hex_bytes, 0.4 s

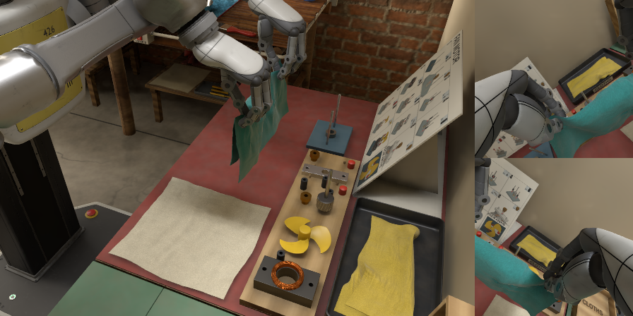R 18 392 609, 5 100 4, 93 -4 -36, 0, tips 18 49 132, 25 60 135, 6 57 134, -11 54 131. L 84 391 765, 1 100 -6, -89 3 45, 0, tips 19 -51 132, 28 -61 135, 7 -61 135, -11 -55 132. Base. Camera 677, 0 63 78, 100 -1 0

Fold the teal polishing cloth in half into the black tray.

7AD8397D8800800800FFF80080080080080080080080080080080080084C7C77E7800800800FFF800800800800800800800800800800800800800800800
